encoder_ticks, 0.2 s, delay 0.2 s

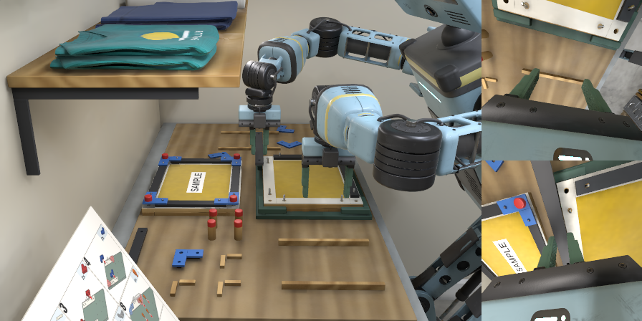R joints 130 27 -107 86 -79 79 -34, 565 -144 104, 0 0 -100, -100 0 0, 21. L joints 122 41 -92 122 92 -90 -9, 418 149 121, 0 1 -100, -100 0 0, 80. Torso joints 386. Base. Camera 576 1239 655, 3 -92 -39, -100 -3 -1
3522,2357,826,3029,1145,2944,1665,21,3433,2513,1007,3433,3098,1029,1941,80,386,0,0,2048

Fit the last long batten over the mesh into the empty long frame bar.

3502,2225,839,3000,1146,2932,1769,0,3428,2511,1003,3431,3094,1033,1940,80,389,0,0,2048
